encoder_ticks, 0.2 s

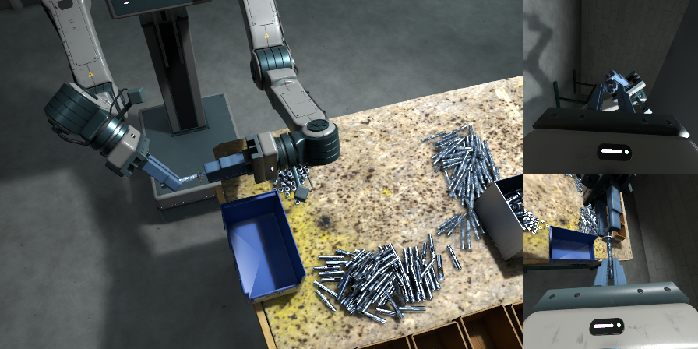R joints 62 -6 81 33 -98 101, 787 -61 1278, 52 61 -59, 77 -4 64, 8. L joints 66 -2 51 85 -91 -149, 789 12 1282, 0 -100 -7, 7 -7 100, 23. Torso joints 800. Camera 1210 -16 1999, -48 14 -87, 27 96 0
2756,1979,2969,2420,929,3195,8,2801,2027,2628,3016,1018,354,23,800

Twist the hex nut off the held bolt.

2756,1979,2969,2420,929,3195,0,2803,2028,2626,3016,1017,354,0,800
